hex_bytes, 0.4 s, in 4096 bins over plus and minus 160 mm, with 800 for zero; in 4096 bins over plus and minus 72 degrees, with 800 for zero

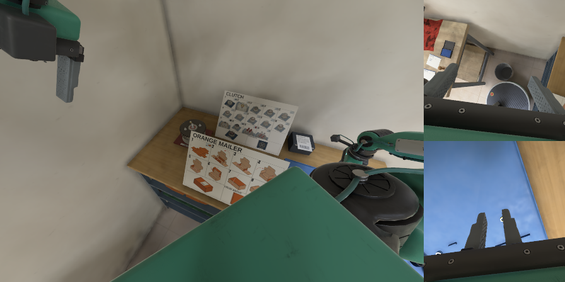R 565 575 325, -1 100 0, 63 0 78, 24. L -251 96 154, -56 80 -21, 25 40 88, 110. Base. Head -30 49. Camera 714, 0 75 66, 100 0 0

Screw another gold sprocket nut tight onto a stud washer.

4B6881B747FE8026E5C7F800800800800800800000800800800800800
